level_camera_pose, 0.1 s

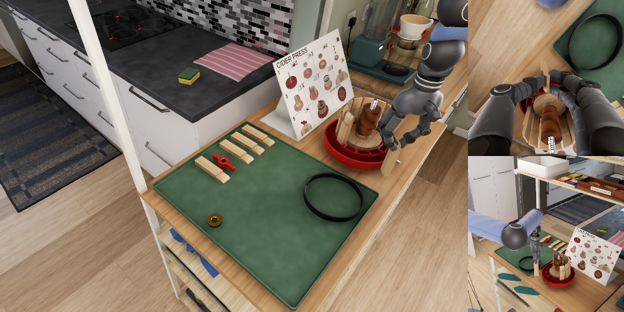R 460 558 635, 0 100 0, -100 0 4, 5, tips 0 -14 176, 15 13 178, -15 14 177. Base. Camera 736, -1 69 72, 100 1 0
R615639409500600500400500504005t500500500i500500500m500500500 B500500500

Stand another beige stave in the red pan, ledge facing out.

R623631416499600500401499512000t500512495i500490496m500490496 B500500501
